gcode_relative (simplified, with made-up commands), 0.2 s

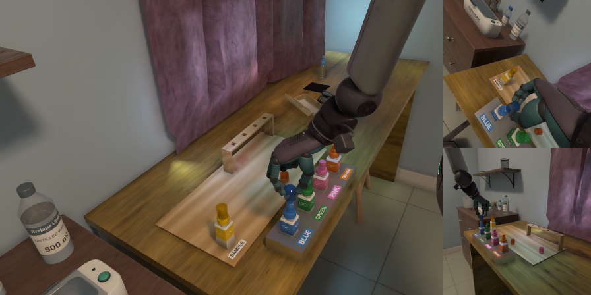R 401 134 162, -1 0 -100, 92 39 -1, 17, tips 16 31 124, 23 64 125, 6 63 125, -10 43 56, -22 42 51. Base. Camera 157 647 635, 54 -65 -54, -81 -59 -9

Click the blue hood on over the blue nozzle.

G91 G1 X-0.3 Y-0.2 Z-0.6 A0.0 B0.0 C0.0 S2.2
